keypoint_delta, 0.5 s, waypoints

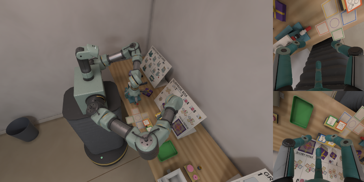R 230 788 413, 0 100 0, -29 0 96, 44, tips 0 -30 146, 26 15 147, -26 15 147. L 8 817 645, -4 99 12, 37 13 -92, 80, tips 0 48 146, 42 -24 147, -41 -24 146. Base. Camera 1008, 3 75 66, 100 -4 0

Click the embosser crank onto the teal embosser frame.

R500500501501499495498499504t500501500i500500500m500500500 L472455505514490467510515477t500500500i500499499m500500500
